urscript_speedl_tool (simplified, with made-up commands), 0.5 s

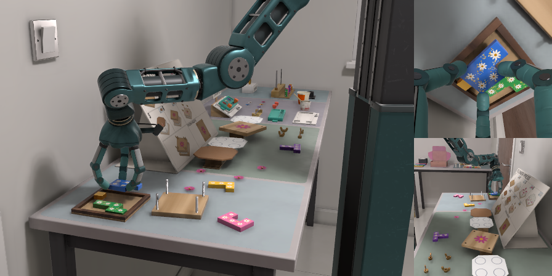R -200 397 1001, -7 100 -1, -2 -1 -100, 47, tips 0 -32 152, 26 15 152, -28 16 152. Base. Camera 449, 0 28 96, 100 -1 0

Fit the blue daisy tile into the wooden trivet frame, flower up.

speedl(in_tool([0.002, 0.001, 0.025, 0.03, 0.10, -0.02]), a=5)
rq_move(199)
set_thumb([0.000, 0.000, 0.000])
set_index([0.000, 0.002, 0.000])
set_middle([0.000, 0.000, -0.002])
set_base([0.000, 0.000, 0.000])
